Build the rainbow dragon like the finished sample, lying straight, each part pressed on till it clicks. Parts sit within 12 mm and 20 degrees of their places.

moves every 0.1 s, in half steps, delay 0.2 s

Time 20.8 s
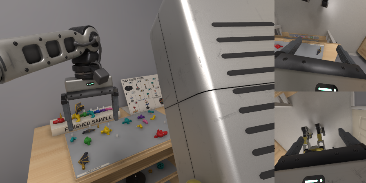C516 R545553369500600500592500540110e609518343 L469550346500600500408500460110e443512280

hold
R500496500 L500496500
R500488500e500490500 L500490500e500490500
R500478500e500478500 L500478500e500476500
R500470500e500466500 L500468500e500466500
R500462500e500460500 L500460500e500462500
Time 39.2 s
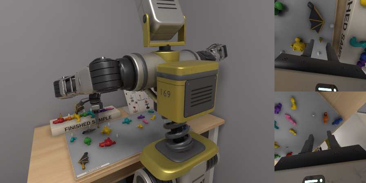C516 R546588477500600499599500485043e615515484 L428615480500600499472501596039e419541412

R522590491500520500500e499538501 Le500496503
R517568493500516500500e496526501
R509536495e497516500
R501510499e499510499
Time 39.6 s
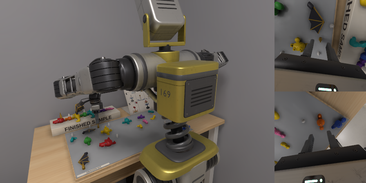C516 R551611474500600499595500467043e616525483 L428615480500600500472500596039e419540412

Re500500500
hold
hold
hold
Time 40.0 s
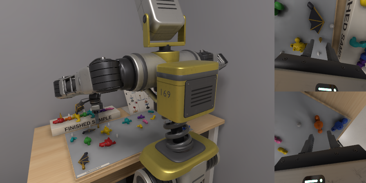C516 R552615474500600499593500464043e615527483 L428615480500600500472500596039e419540411

hold
L501512501
R500500500 L503524503
L501536501
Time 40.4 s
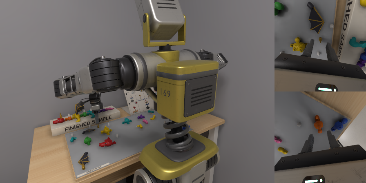C516 R552615474500600500593500464043e615527484 L428615480500600500471500596039e419540412

L500538500
L500532500
L500522500
L500514500
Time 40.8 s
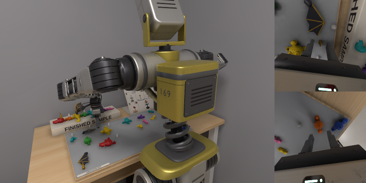C516 R552615474500600500593500464043e615527484 L428623481500600500471500596039e422544413

L500508500500502500461
L500504500
hold
hold
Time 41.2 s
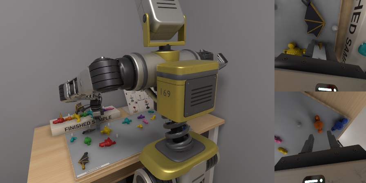C516 R552615474500600500593500464043e615527484 L428626481500600500472500596017e423546413

L500498500
L500486500
L503470495500502500500
L516454475500512500500
L527444452500524500500
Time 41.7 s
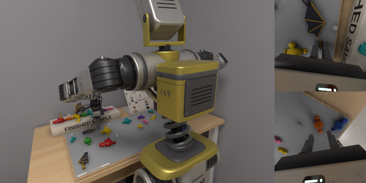C516 R552615474500600500593500464043e615527484 L428625481500600500472500596012e422545413

L538450432499534499500
L549466417499542499500
L554482410499546499500
L555490406499546499500
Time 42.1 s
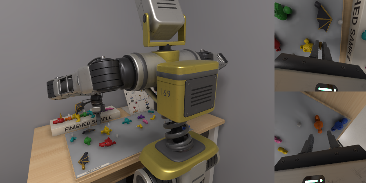C516 R552615474500600500593500464043e615527484 L434614471500600500488500599012e414539405

L555494406499548499500e477486456
L555496408499548499500
L550502418499542499500
L541512432499534499500
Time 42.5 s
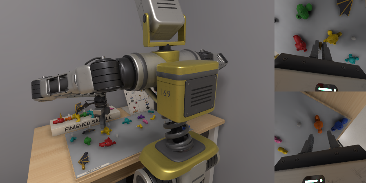C516 R552615474500600500593500464043e615527483 L446611451500600500524500597012e407536393

L522518459499520501500
L508520485499508501500
L503512497
hold
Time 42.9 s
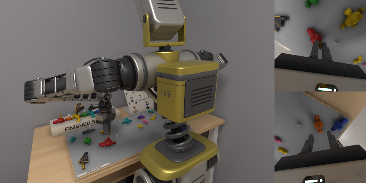C516 R552615474500600500593500464043e616527483 L454613436500600500547500588012e405537387

L500500500
hold
L500502500
L500508500
L500514500501500499500
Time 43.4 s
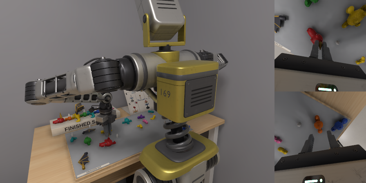C516 R552615474500600500593500464043e615527483 L455614436500600499548501588012e406538388

L500514500
L497512500
L500512500
L500512500
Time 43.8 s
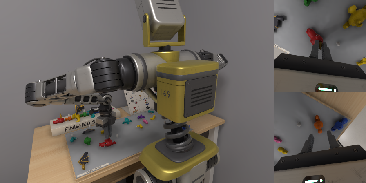C516 R552615474500600500593500464043e615527483 L455617436500600500548500588012e406539387

L500514500
L500520500
L501526499
L501530499
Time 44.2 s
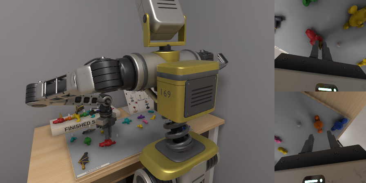C516 R552615474500600500593500464043e615527483 L454618436500600500548500588012e406540387

hold
L502528496
L502516496
L502506496
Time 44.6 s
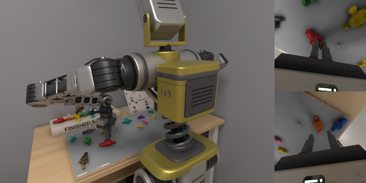C516 R552615474500600500593500464043e615527484 L454618436500600501548500588012e406540388

L500496497
L501490499
L500488500
hold
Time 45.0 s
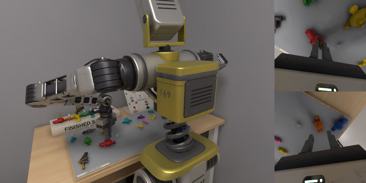C516 R552616474500600500593500464043e616527483 L455618436500600500548500588012e406540387

L500500500
hold
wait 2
L500508500
L500516500
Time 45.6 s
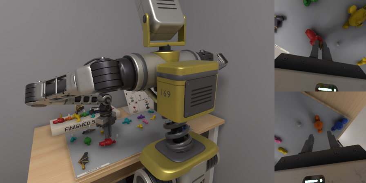C516 R552615474500600500593500464043e616527483 L455617436500600500548500588012e406540387

L500512500
L500506500500500500527
hold
hold
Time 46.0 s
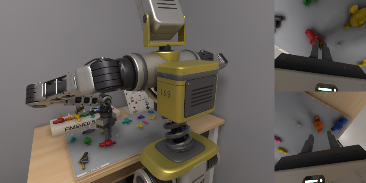C516 R552615474500600500593500464043e615527483 L455618436500600500548500588017e406540387

hold
hold
L499490501e498488504
L500478500
L499456499
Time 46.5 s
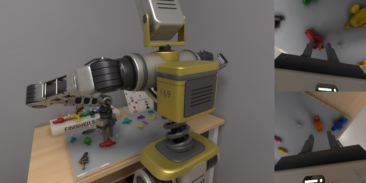C516 R552615474500600500593500464043e615527483 L455619436501600500548500588039e406541387

L495442488
L482456455500506500500
L467478420500512500500
L459498403500516500500
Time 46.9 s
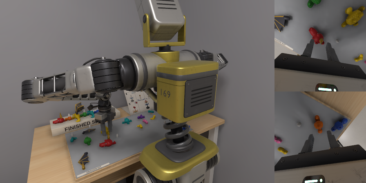C516 R552615474500600499593500464043e616527483 L454609434500600500549499587039e405536386

L458514398499516501500
L458522398499516501500
L458522398500516500500
L459520403499516499500
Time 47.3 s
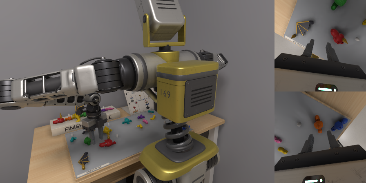C516 R552615474500600500593500464043e616527483 L445610412500600500559500581039e402532362

L463520410500514500500
L473518433499510501500
L484512458499506501500
L491506481
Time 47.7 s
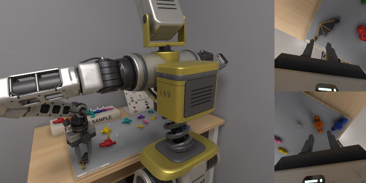C516 R552615474500600500593500464043e616527483 L436614392500600500567499574039e408526336

L498502494500502500500
hold
hold
L502500509
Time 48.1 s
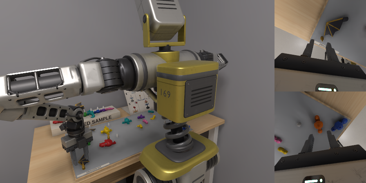C516 R552615474500600500593500464043e616527483 L435615388500600500569500572039e410524330

L503500513
L502500509
hold
hold
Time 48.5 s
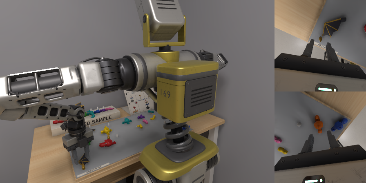C516 R552615474500600500593500464043e616527483 L435615390500600500569500572039e409525332

L501512501500498500492
L501524501
L500534500
L500540500
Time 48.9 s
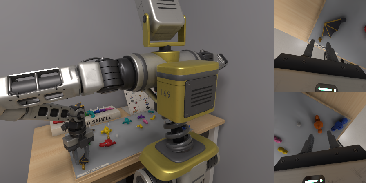C516 R552615474500600500593500464043e616527483 L436617390500600500569500573031e409526333

L500532500
L500520500
L499512499
L500508500500500500469
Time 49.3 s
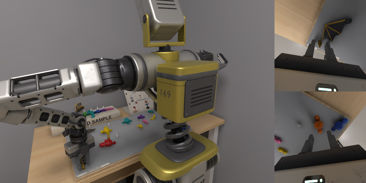C516 R552615474500600500593500464043e616527483 L435624390500600500568500573031e407529337

hold
L500502500
hold
L500498500
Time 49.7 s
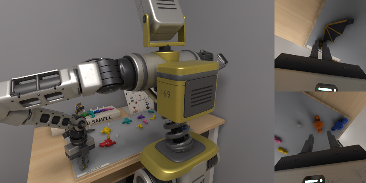C516 R552615474500600500593500464043e616527483 L436626390500600500568500573011e407529338

L501484501
L505466509
L517454538e490496525
L533450570e476504569
L545454591e472516605
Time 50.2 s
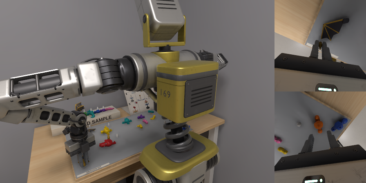C516 R552615474500600500593500464043e616527483 L437621392500600500568500573011e407528337

L552462598
L552466601
L552468601
L548478594
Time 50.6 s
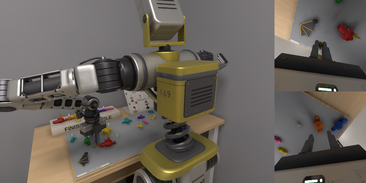C516 R552615474500600500593500464043e615527483 L447611412500600500569500573011e402531357

L540494579e515506596
L524518545
L508536515
L500536500
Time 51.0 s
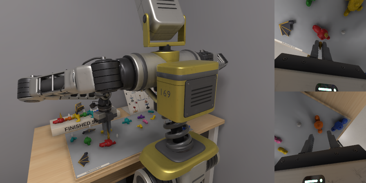C516 R552615474500600500593500464043e615527483 L456609431500600499568501573011e404534385

L499524499
L500512500
hold
hold
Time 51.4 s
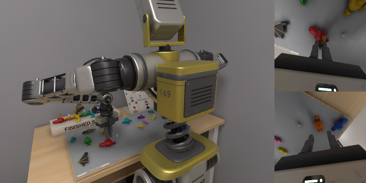C516 R552615474500600500593500464043e615527483 L457614431500600500568500573011e405537386

hold
L500506497
L502512496499502501500
L500514497
L500512500
